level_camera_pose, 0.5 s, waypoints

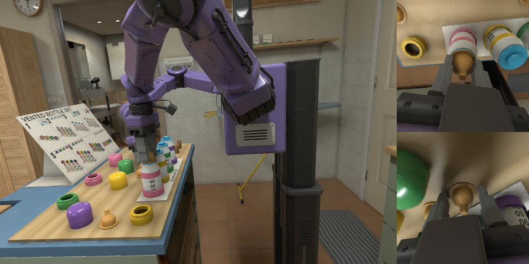R -230 315 853, 20 97 -14, 58 0 81, 50. L -165 207 634, 0 100 0, 35 0 94, 33. Base. Camera 344, -2 23 97, 100 8 0
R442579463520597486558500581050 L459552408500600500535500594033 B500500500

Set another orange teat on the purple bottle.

R442579463519597486559500581000 L459552408500600500535500594046
